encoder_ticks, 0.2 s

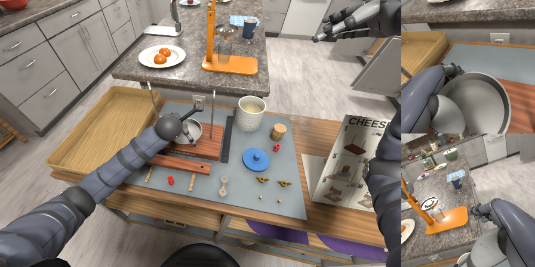R joints 55 33 1 112 47 -99 73, 586 -272 440, 44 69 -58, 85 -53 0, 96, tips 15 -12 123, 21 106 124, 4 106 125, -13 107 122, -28 104 102. L joints 33 21 -46 107 6 -87 86, 569 79 72, 20 -32 -93, -86 -51 -1, 96, tips 17 24 117, 22 -119 116, 5 -117 119, -12 -114 117, -28 -106 101. Torso joints 692. Base. Head 2 51. Camera 125 3 599, 63 2 -77, 4 -100 0
2671,2426,2060,3320,2583,923,2884,96,15,-12,123,21,106,124,4,106,125,-13,107,122,-28,104,102,2428,2289,1523,3269,2114,1053,3023,96,17,24,117,22,-119,116,5,-117,119,-12,-114,117,-28,-106,101,692,0,0,2048,2073,2624

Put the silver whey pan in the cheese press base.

2672,2426,2059,3319,2583,924,2883,96,15,-12,123,21,106,124,4,106,125,-13,107,122,-28,104,102,2430,2288,1527,3268,2124,1048,3020,96,12,16,119,21,-105,122,5,-107,122,-12,-112,118,-28,-105,101,692,0,0,2048,2074,2624
